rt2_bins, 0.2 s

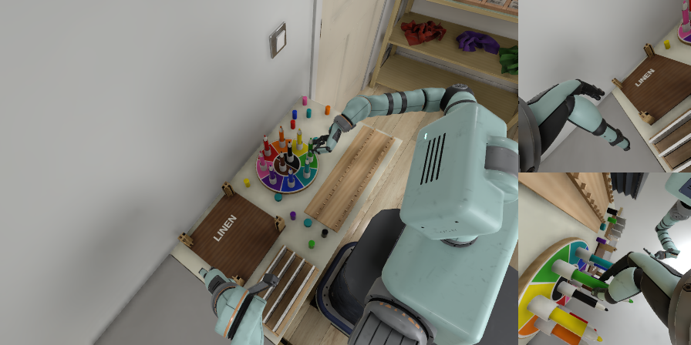R 477 -188 846, 75 43 -49, -50 87 0, 5, tips 14 26 104, 14 50 106, 6 38 53. L 397 328 1006, 0 0 -100, -100 0 0, 81, tips 13 10 103, 18 -89 104, 3 -90 105. Base. Camera 223 294 1684, 37 -32 -87, -80 -59 -12

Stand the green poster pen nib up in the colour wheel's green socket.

0 128 128 124 128 128 128 255 128 128 128 128 128 128 128 128 128 128 128 128 128 128 128 0 128 128 128 128 128 128 128 128 128 128 128 128
